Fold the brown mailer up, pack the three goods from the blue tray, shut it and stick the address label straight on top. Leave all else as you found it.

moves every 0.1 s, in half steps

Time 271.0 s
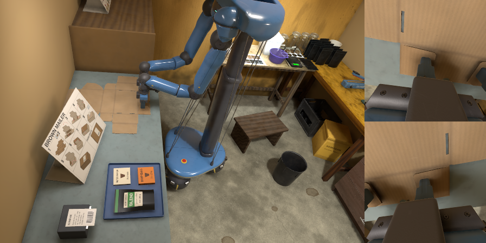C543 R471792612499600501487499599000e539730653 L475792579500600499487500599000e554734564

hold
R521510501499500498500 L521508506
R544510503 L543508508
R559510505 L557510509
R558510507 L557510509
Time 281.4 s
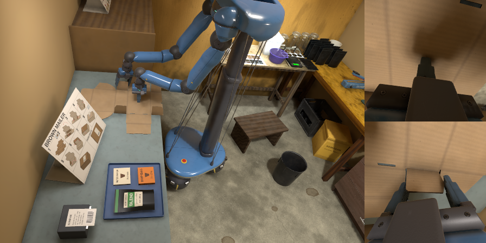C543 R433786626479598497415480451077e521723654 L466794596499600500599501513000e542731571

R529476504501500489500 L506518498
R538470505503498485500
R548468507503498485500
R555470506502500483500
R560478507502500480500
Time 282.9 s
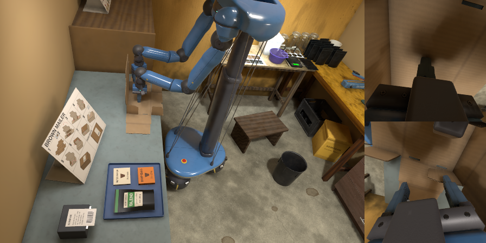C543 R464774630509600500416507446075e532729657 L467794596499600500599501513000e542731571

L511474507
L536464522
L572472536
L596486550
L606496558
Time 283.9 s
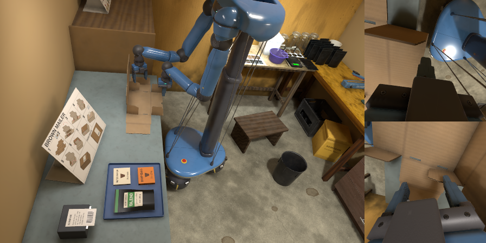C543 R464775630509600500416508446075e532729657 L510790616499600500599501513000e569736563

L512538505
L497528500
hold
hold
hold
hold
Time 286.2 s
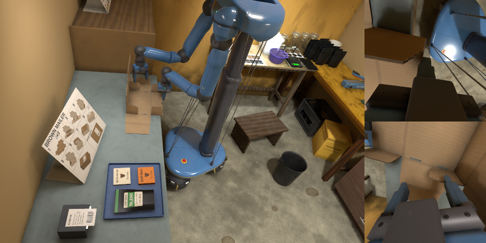C543 R465775630507600500415506448078e534730658 L509798615501600500599499511000e568736563

L480470501499498506500
L478464502499498508500
L476464502499500514500
L473462502498500520500
L467462501498498523500
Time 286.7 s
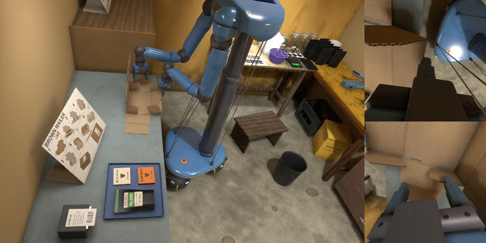C543 R465775630507600500415506448078e534730658 L505788615491600499599509511000e569736562

L462462501499498524500
L457468499498500523500
L453474497498500520500
L448480497
L448488497500498500500
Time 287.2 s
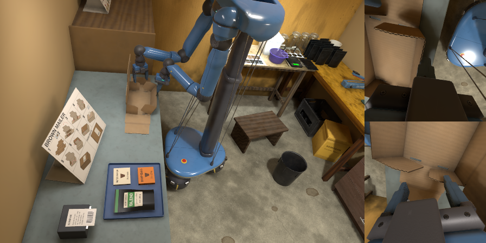C543 R465775630507600500415506448077e534730658 L495781614477597498597523511000e568736563

R511520501503498485500 L454492494501498492500
R511518501505498481500 L462494495501500486500
R513518500506506479500 L471496496501500486500
R515518496507520484500 L477498498
R518520493508530488500 L485500497
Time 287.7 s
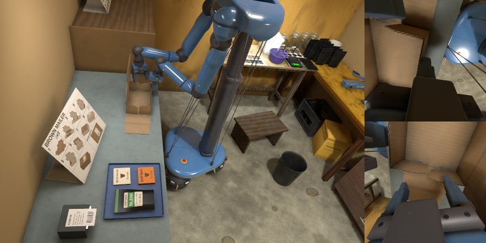C543 R465774629513599500410512457077e531728657 L488779613487599499599513511000e560735569

R516520492509536489500
R516520492509540489500
R515522493509542489500
R515524496506532495500
R513526500504516502500
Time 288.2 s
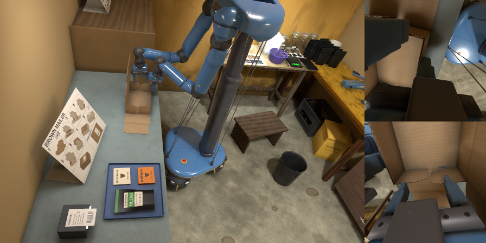C543 R466774626509600501401509487077e533729656 L488779613487599499599513511000e560735569

R513528503502504506500
R513528503499502508500
R511528504499502506500
R511528504500502500500 L496500501
R511528504500500500500
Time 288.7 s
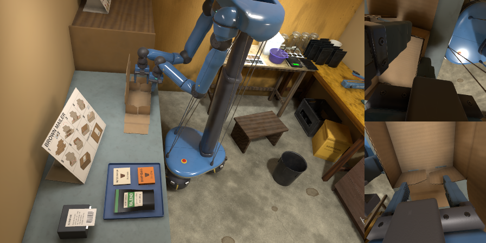C543 R467775626500600499401500489075e538731658 L488779613487599499598513511000e560735569

hold
R509528505502500499500
hold
hold
L505488496
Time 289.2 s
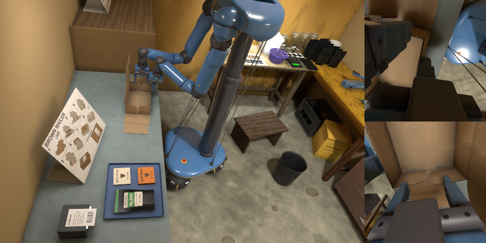C543 R467775626500600499401500488075e538731658 L488779613487599499598513511000e560735569

L517470489
L517462465502490499500
R508528504501500502506 L507462434503476497500
L498470408505462496500
R508530504 L493478391506452495500
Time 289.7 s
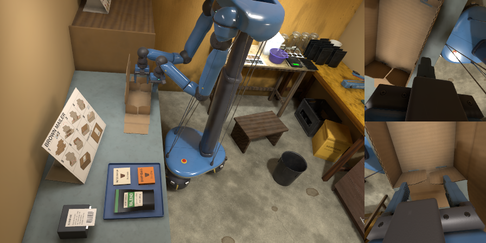C543 R467775626500600499401500488075e538731658 L491770596488599499594511532000e565736564

L487490381506444495500
R505530503 L476498377505438493500
L463502377505434493500
L453502378504432492500
L453504375501434492500
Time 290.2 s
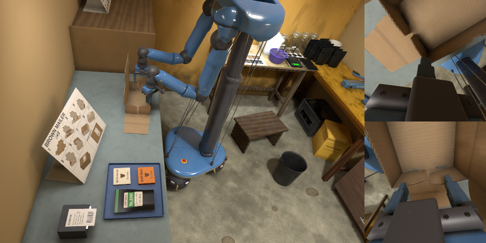C543 R467775626500600499401500489080e538731658 L483769563495600500560503580000e563735562

L456506375501438492500
L460514377501442494500
L464522382499444496500
L469532388500450497500
L471540397499454498500
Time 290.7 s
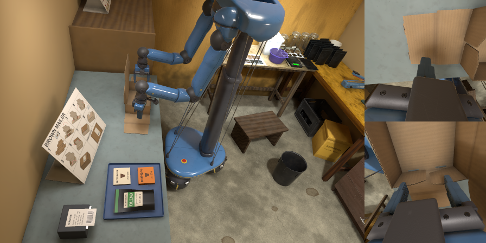C543 R467775626500600499401500489080e538731658 L474775531499600501513499599000e550733556

L476550408499462498500
L480560420499470498500
L488564442497482500500
L494560468
L495542488
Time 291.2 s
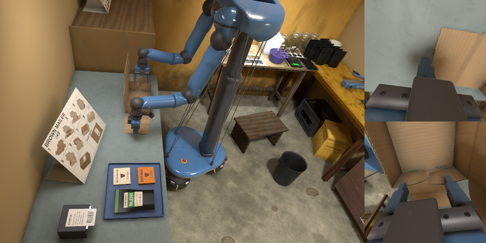C543 R467775626500600499401500489080e538731658 L472790515500600500494500600000e544731549

L496518498500500500500
L497504500
hold
hold
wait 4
L499516508
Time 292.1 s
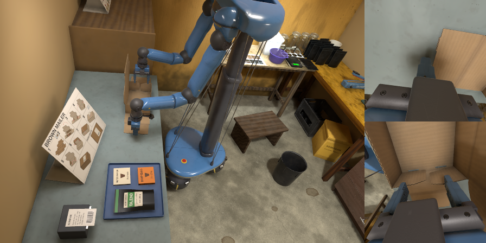C543 R467775626500600499401500489080e538731658 L472791515500600500494500600000e544731549

L500528513
L500524513
L496514511
L496508514
L496504517500498500500
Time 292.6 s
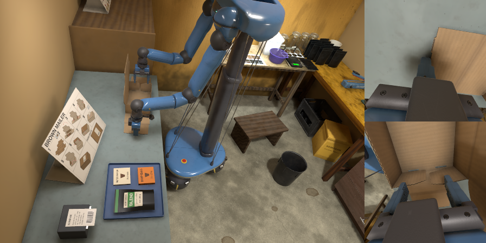C543 R467775626500600499401500489080e538731657 L472795518500600499493501600000e545731550

L497494513
L497482513
R505530503500500500500 L497470515
L497464518
L496464524
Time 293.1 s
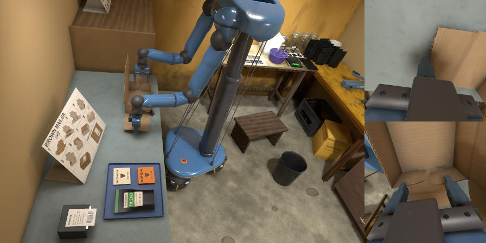C543 R467775626500600500401500488080e538731657 L472788520500600499493501600000e545732551

L497464528
L497468537
L496476542
L495484551
R505530503 L495492556
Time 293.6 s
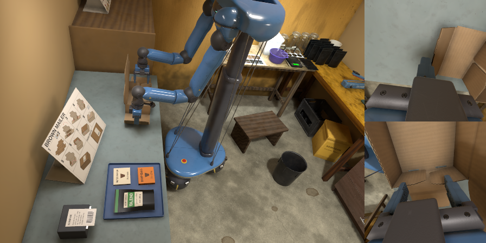C543 R467775626500600500401500488080e538731657 L471779529499600499493501600000e546732553

L495498569496502498500
L492484572487500500500
L494468570493500504500
L494456565501500510500
L494456568506500516500
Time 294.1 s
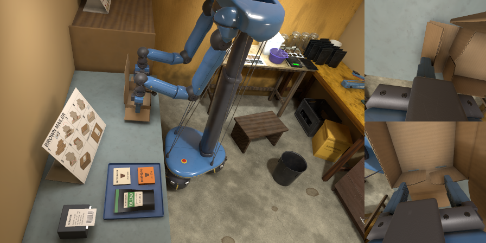C543 R467775626500600499401500488080e538731658 L470771547494600494493506600000e549733559

L492464572508500519516
L492474569507502518500
L492486562506502516537
L493498550504500517500
L494506539501500517538
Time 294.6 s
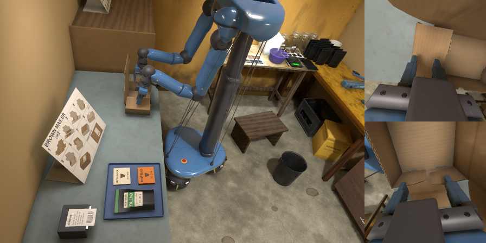C543 R467775626500600499401500488080e538731658 L469766563477597498493500600042e557735562

L495510525500500516500
L496512514500500516530
L497514505503500513500
L496512498506500508500
L497508497505500503500
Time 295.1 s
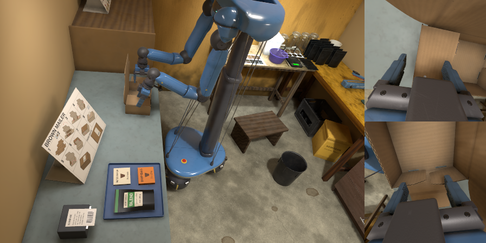C543 R467775626500600499401500488080e538731658 L469769565466594501493497600079e565736562

hold
hold
L497518505510500502500
L496534511522500505484
L498540510522500505500
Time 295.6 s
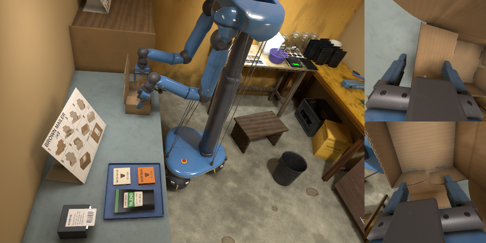C543 R467775626500600499401500488080e538731657 L469773567463592511493485599079e568736561

L496536508517500504471
L496532508510500502500
L497528505503500500476
L497528503493500498500
L497528503486500499488
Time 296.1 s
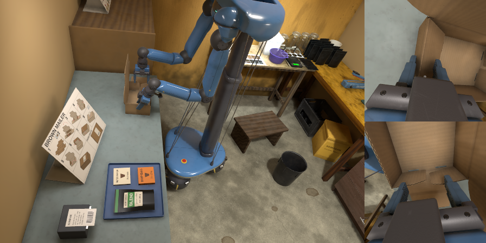C543 R467775626500600499401500488080e538731657 L469780567461591512493484598033e570736561

L497530500483500498500
L498532504487502497490
L496532501487502497490
L497534500489500499490
L497536497490500498490
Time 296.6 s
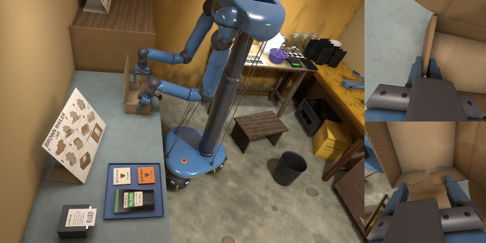C543 R467775626500600500401500488080e538731657 L469784565461592500493497600016e571736561

L497536497492500496491
L497530497
L497532497
L497538497
L499546498
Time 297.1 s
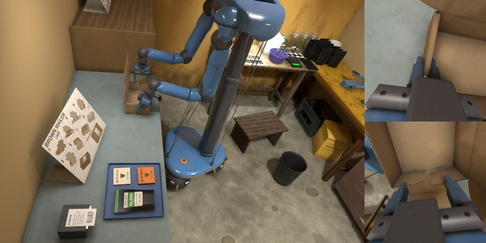C543 R467775626500600499401500489080e538731657 L469787564461592498493499600014e571736562

L499548498499500496505
L499546498
L499544498
L499544498
L499544498
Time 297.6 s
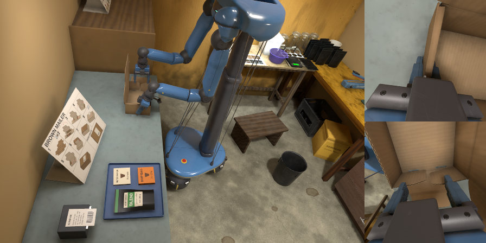C543 R467775626500600499401500489081e538731657 L469791564463593497493500600014e570736562

L499546498
hold
hold
hold
R498508501503500500486 L499534498498500501504
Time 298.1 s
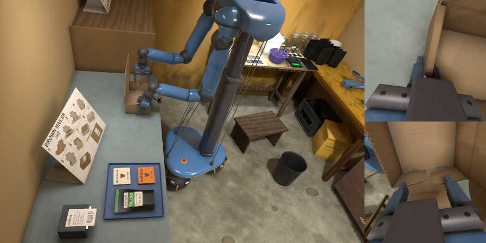C543 R467775626501600499401501489081e538731657 L469792564463593498493500600013e569736562

R494486505503504500466 L499528498498500501492
R488480520501526504500 L499520498
R488484536500550503460 L499512498
R491494542500570500460 L497506500
R491500542500580500460 L497502497
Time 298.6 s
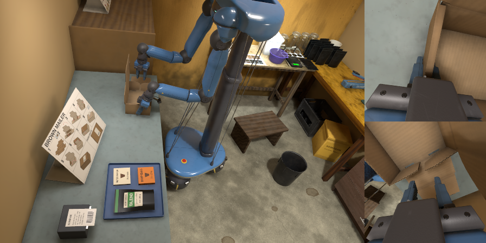C543 R465772634500600499405501531033e538731659 L469792564464593497493500600013e570736562

R493504548501586502468 L497500487
R494510555501588502475 L499500474
R495522559500588500500 L502500462
R497536565500588500500 L503502456
R496556573500584500500 L502502462
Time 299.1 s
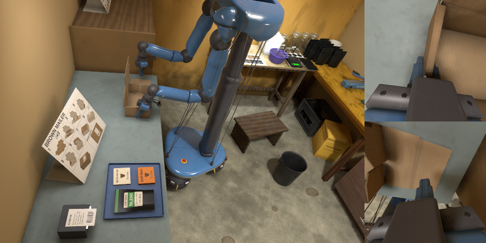C543 R464778650500600500458500591000e541732664 L469791555463593498493500600013e571736562

R494570578500576500500 L503502472
R496566564500554500500 L500506484
R499552543500530500500 L499508496
R499530521503514500500 L499508498500500503500
hold
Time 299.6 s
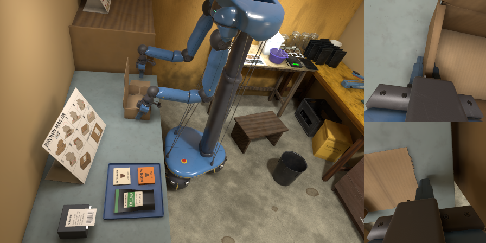C543 R463791663500600500494500600000e543733668 L470792553464593498493500600013e570736562

hold
hold
hold
hold
R499502498
R497502497
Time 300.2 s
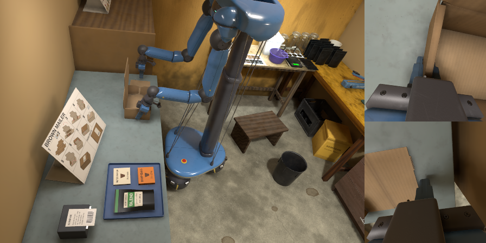C543 R463791662500600500493500600000e543733668 L470792553464593498493500600013e570736562

hold
hold
hold
R501514494
R502526490
R504524489
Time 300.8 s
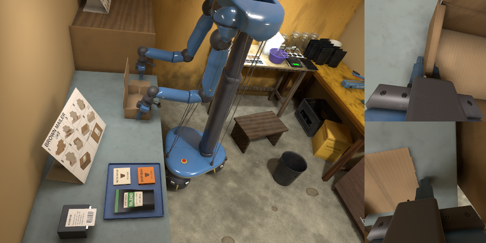C543 R463794661500600500493500600000e542733667 L470792553464593498493500600013e570736562

R501516489
R500508487
R500504482497498500500
R500494484
R500482487
